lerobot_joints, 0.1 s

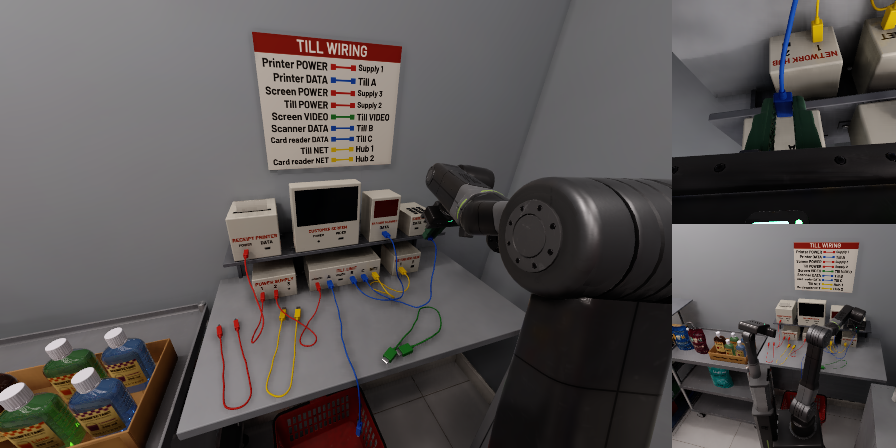R joints -53 26 61 10 64 -19, 453 478 1106, 17 48 -86, -94 34 0, 16. Torso joints 350. Base. Head 60 24. Camera -123 82 1426, 46 79 -41, 86 -51 0
{"j1.pos": -53.4, "j2.pos": 26.1, "j3.pos": 60.6, "j4.pos": 9.5, "j5.pos": 63.9, "j6.pos": -18.7, "grip.pos": 14, "t1.pos": 350.0, "forward.pos": 0.0, "left.pos": 0.0, "turn_left.pos": 0.0, "pan.pos": 59.6, "tilt.pos": 24.0}

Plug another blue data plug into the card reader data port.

{"j1.pos": -53.9, "j2.pos": 27.6, "j3.pos": 56.7, "j4.pos": 11.7, "j5.pos": 67.1, "j6.pos": -23.0, "grip.pos": 0, "t1.pos": 350.0, "forward.pos": 0.1, "left.pos": 0.1, "turn_left.pos": 0.0, "pan.pos": 59.5, "tilt.pos": 24.1}
